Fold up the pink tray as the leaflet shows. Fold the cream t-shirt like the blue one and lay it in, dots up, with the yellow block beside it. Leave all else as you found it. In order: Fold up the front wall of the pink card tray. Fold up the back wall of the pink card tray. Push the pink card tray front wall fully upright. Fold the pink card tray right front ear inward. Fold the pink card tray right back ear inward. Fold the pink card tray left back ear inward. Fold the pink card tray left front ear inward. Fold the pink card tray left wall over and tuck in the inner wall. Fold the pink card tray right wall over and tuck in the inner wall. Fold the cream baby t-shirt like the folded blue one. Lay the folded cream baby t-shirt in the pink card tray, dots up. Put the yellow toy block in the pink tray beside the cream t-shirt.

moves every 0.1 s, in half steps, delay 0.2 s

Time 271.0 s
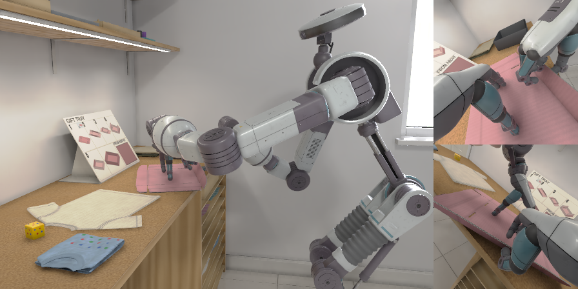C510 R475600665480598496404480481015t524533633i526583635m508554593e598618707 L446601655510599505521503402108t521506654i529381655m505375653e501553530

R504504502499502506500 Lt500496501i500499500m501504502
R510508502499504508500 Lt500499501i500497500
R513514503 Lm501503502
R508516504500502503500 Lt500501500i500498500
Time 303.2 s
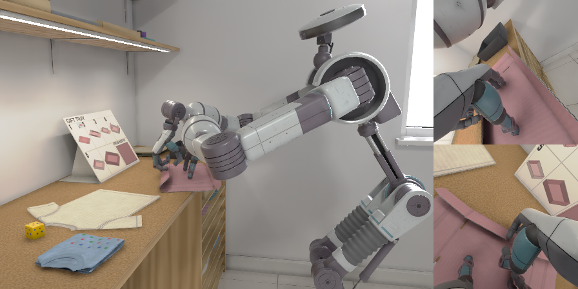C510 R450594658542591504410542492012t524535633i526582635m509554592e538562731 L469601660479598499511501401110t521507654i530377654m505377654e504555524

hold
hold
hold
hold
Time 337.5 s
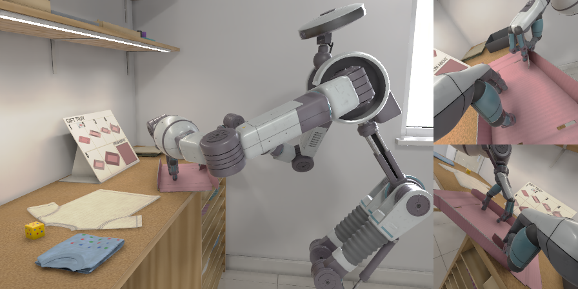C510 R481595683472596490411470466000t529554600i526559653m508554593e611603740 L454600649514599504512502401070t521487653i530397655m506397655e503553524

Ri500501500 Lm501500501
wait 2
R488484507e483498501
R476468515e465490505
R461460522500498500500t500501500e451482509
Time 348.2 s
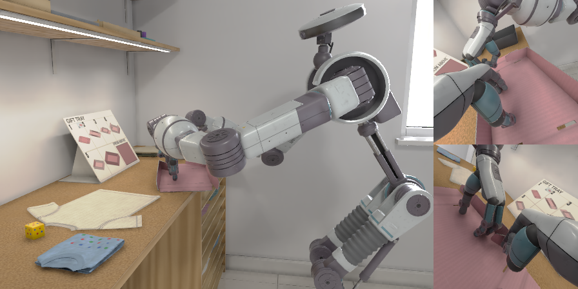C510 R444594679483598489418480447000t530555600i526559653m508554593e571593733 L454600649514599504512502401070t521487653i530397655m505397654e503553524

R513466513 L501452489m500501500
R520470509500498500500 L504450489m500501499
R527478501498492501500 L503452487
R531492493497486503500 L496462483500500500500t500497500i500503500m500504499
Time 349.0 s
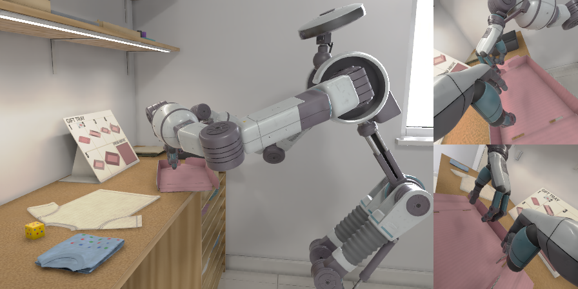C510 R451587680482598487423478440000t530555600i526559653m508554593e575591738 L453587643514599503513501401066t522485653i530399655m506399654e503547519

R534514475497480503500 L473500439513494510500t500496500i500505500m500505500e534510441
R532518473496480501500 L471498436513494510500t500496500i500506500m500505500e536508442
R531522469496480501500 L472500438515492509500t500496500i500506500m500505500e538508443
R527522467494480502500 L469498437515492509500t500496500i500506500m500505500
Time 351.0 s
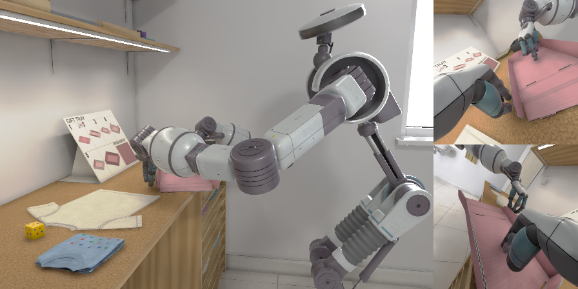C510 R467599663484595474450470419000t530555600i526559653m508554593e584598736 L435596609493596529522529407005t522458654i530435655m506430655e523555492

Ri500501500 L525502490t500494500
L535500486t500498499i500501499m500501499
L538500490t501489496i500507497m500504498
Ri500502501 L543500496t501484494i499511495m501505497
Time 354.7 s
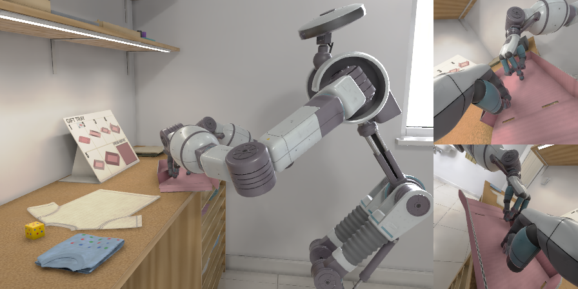C510 R467600663484595475450470419000t530554600i526559653m508554593e584598736 L456596634493596529522529407000t521450653i530435655m506437654e521559497

hold
Ri499500500
Ri500499500
hold
Ri499500500
hold
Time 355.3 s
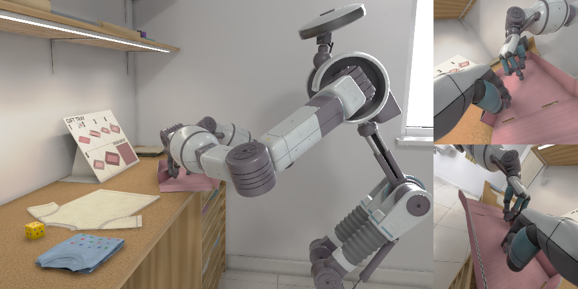C510 R467599663484595474450470419000t530555600i526560654m508554593e584598736 L456596634493596529522529407000t521450653i530435655m506437654e521559497

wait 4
Ri499500500
Ri499500500
Ri499500500
Ri499500500
Ri499500500
Ri499500500
Ri500500499
Ri500500499
Ri500499500
Ri500499500
Ri500498500
Ri500498499
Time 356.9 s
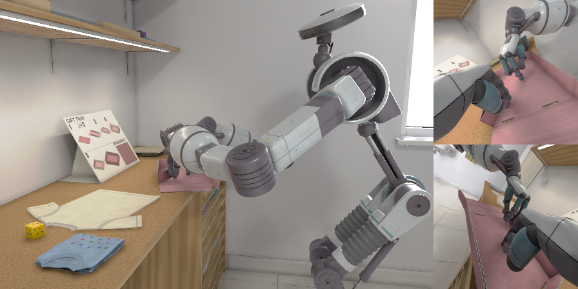C510 R467599663484595474450470419000t530555600i526560653m508554593e584598736 L456596634493596529522529407000t521450653i530435655m506437654e521559497

hold
Ri500499499
Ri500501500
Ri499503501
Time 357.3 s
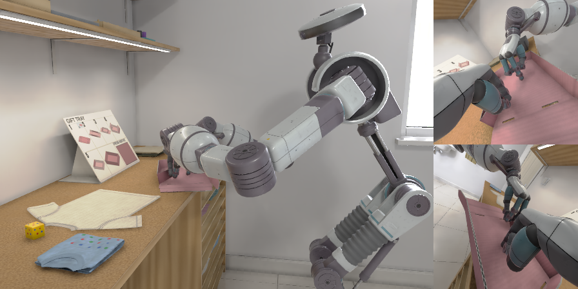C510 R467599663484595474450470419000t530555600i526560653m508554593e584598736 L456596634493596529522529407000t521450653i530435655m506437654e521559497

Ri500497499
Ri500502500
Ri500499499
hold
Ri500498500
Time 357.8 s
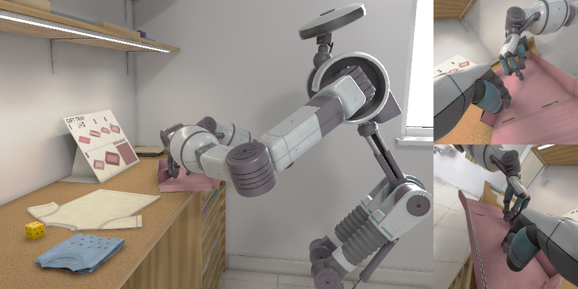C510 R467599663484595474450470419000t530555600i526561653m508554593e584598736 L456596634493596529522529407000t521450653i530435655m506437654e521559497

Ri502490497
Ri502488496
Ri502491496
Ri502489495
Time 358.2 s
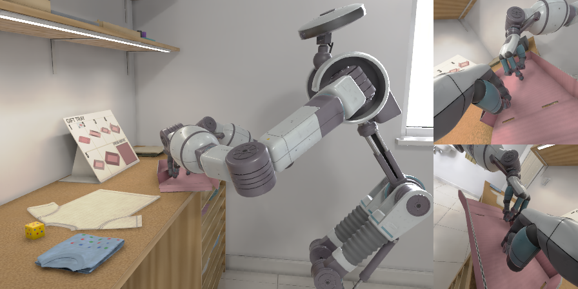C510 R467599663484595474450470419000t530555600i526560653m508554593e584598736 L456596634493596529522529407000t521450653i530435655m506437654e521559497

L498500501
Ri501491496
Ri501491496
hold
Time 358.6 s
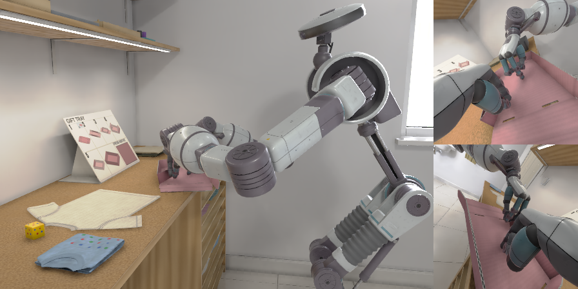C510 R467599663484595474450470419000t530555600i527554651m508554593e584598736 L455596634493596529522529407000t521450653i530435655m506437654e521559497

hold
L500488500
R500510503502498499500 L501472502
L512454498
R501510504502500499500 L525448495
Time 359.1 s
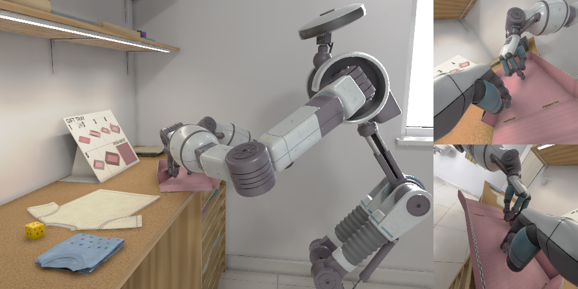C510 R467599662484595474450470419000t530555600i527553651m508554593e584598736 L456594634493596529522529407000t521450653i530435655m506437654e521558497

L547460488e512476467
L569484480
L582498474
L585500474
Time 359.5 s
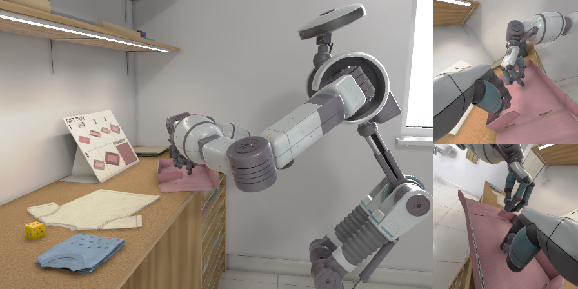C510 R467599663484595474450470419000t530554600i527552651m508554593e584598736 L463585632493596528522529407000t521450653i530435655m506437654e521554494

Ri501494497 L585502474
L585502474
L585502474e542484453
L585502474e541480456
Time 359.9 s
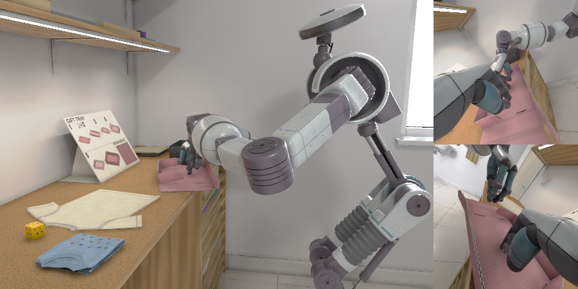C510 R467599663484595474450470419000t530554600i527552650m508554593e584598736 L481585626492596529523530407000t521450653i530435655m506437654e530553483

L585500474
Ri501495497 L583502476
L567518481
L545540486
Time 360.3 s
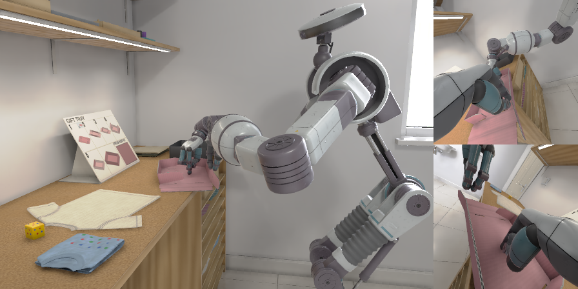C510 R467599663484595474450470419000t530554600i527552650m508554593e584598736 L499585621492596529522530407000t521450653i530435655m506437654e539549474

L522552492
Ri501495498 L506550498
L501534502
Ri501494498
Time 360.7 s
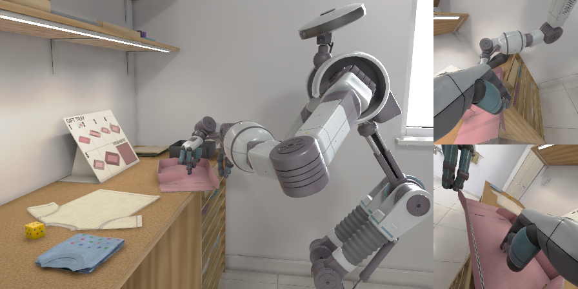C510 R467599663484595475450470419000t530555600i527551649m508554593e584598736 L507593618493596529522529407000t521450653i530435655m506437654e546550469

L498502501
Ri501495497
hold
Ri501496497
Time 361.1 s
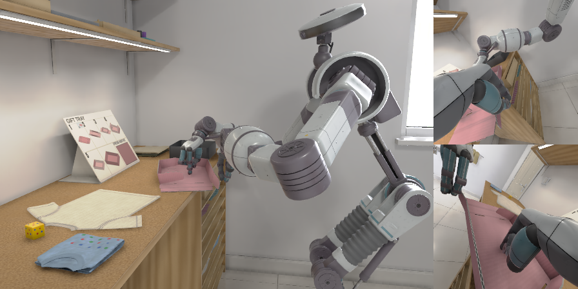C510 R467599663484595475450470419000t530553600i528551650m508554593e584598736 L508596619493596528522529407000t521450653i530435655m506437654e547552470

Ri500494497
Ri500497499 L498500501
R501508502
Ri499496498
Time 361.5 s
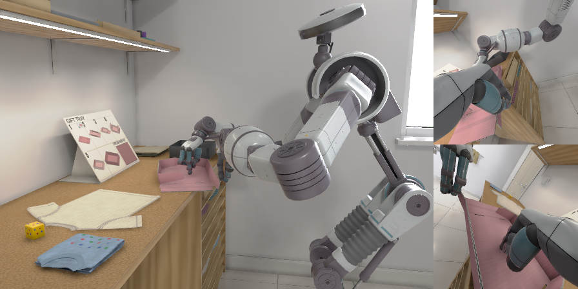C510 R467599663484595475450470419000t530555600i529549649m508554593e584598736 L507596619493596528522529407000t521450653i530435655m506437654e547552470

Ri499497498
hold
Ri501496499 L495500497
L483500483
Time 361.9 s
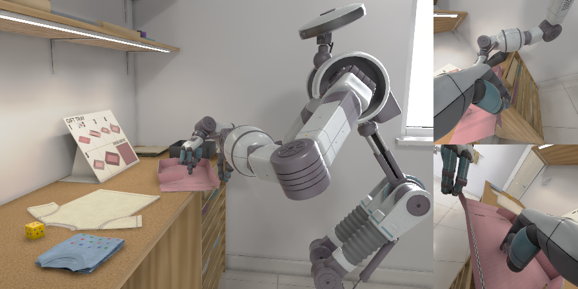C510 R467599663485596475450470418000t530554600i528549649m508554593e584598736 L507596619493596528522529407000t521450653i530435655m506437654e547552470

Ri500497499 L472500472
Ri498495497 L466502468
Ri496494496 L460502471
Rt500502499i495496497 L451502478
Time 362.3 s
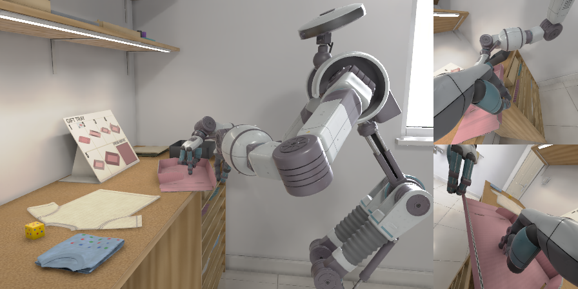C510 R467600663484596475450470419000t529552601i532553651m508554593e584598736 L503596615493596528522529407000t521450653i530435655m506437654e548549468

Rt500502499i498500499 L441502489
Ri498501500 L434502505e471502518
L431500520
Ri498500500 L435500538
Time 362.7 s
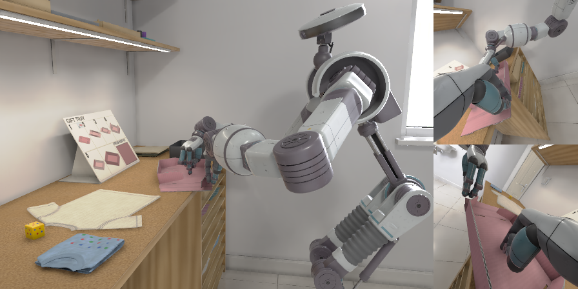C510 R467599662485596475450470418000t529554600i528550649m508554593e584598736 L493596611493596529522529407000t521450653i530435655m506437654e547547467

L445502550
Ri499499500 L457502558
L470502561
Ri499499499 L484500562
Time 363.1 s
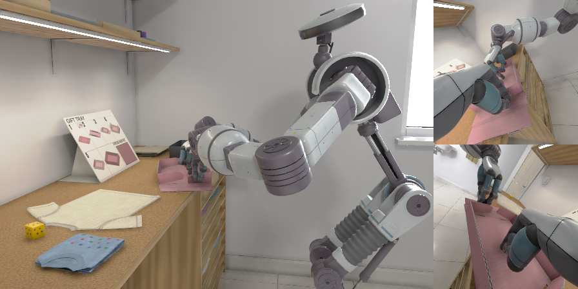C510 R467599663485596475450470418000t530555600i527551649m508554593e584598736 L480596620494596529522529407000t521450653i530435655m506437654e536553478

L497500562
L509502558e472518538
L518502550
Ri499498499 L523500541
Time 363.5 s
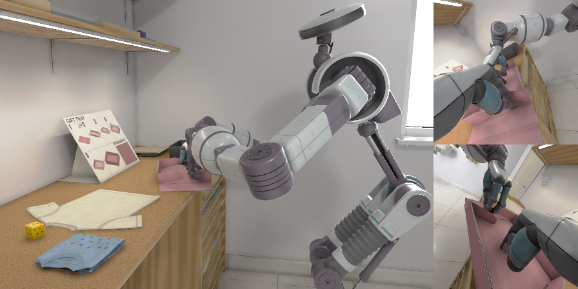C510 R467599663485596475450470418000t530555600i528551649m508554593e584598736 L479596633493596528522529407000t521450653i530435654m506437654e528558488

Ri499497499 L525500534
Ri500497499 L522500523
Ri500496499 L516500516
L508502506
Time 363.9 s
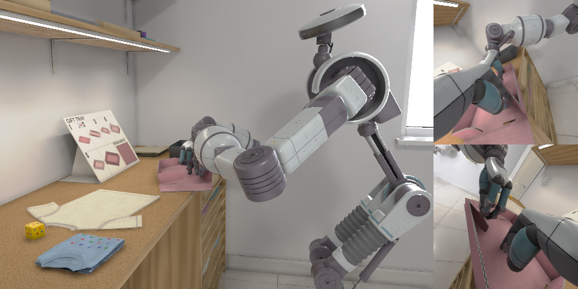C510 R467599663485596475450470419000t530555600i528550649m508554593e584598736 L483596640493596528522529407000t521450653i530435654m506437654e526560492

hold
Ri500497498
Ri500497498 Lt500499499
Ri499498499
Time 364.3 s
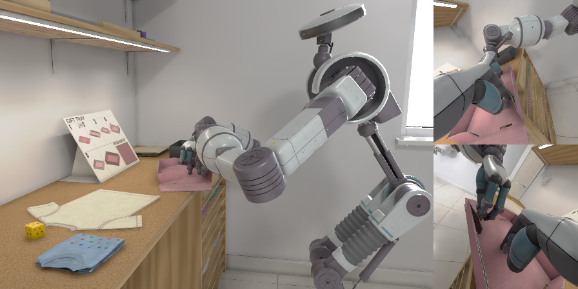C510 R467599663485596475450470418000t529554600i527550650m508554593e584598736 L484596641493596529522529407000t521450653i530435654m506437654e526561493

hold
L498500501
Ri499499499
Ri499499499 Lt501498500
